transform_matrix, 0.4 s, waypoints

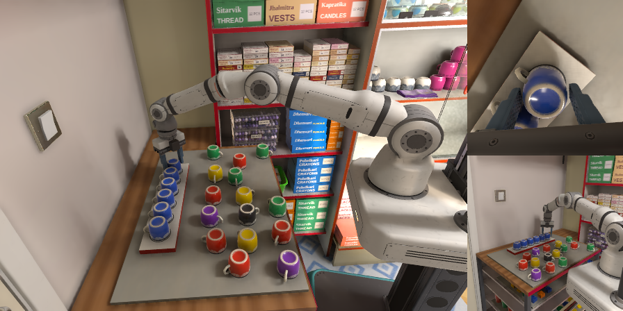R 798 -101 868, 0 0 -100, -55 -83 1, 60. Base. Camera 366 706 1441, 20 -83 -53, -98 -21 -4
matrix: 0.833 -0.554 -0.003 0.798 -0.554 -0.833 -0.005 -0.101 0.000 0.006 -1.000 0.868; gripper: 0.060
base: 0.000 0.000 0.000

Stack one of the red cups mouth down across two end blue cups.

matrix: 0.833 -0.554 -0.004 0.798 -0.554 -0.833 -0.005 -0.101 -0.001 0.006 -1.000 0.882; gripper: 0.069
